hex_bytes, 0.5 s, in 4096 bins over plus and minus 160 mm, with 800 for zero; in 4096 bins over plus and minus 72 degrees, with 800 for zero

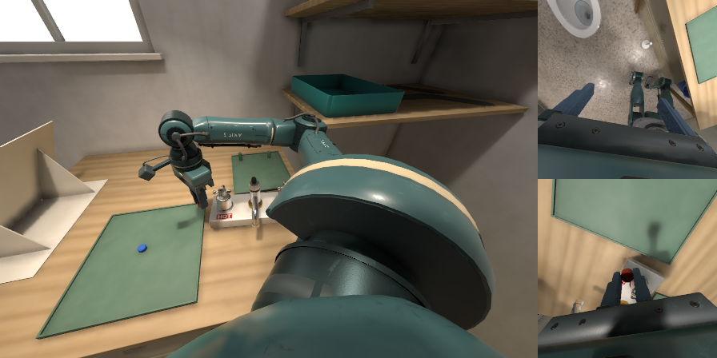R -189 353 354, 0 100 0, -74 0 67, 21. L -380 142 -194, 0 100 0, 49 0 87, 110. Base. Head -61 38. Camera 1304, 0 61 79, 100 0 0

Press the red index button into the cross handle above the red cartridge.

46C8BA75380E7FF885FF1800800800800800800000800800800800800
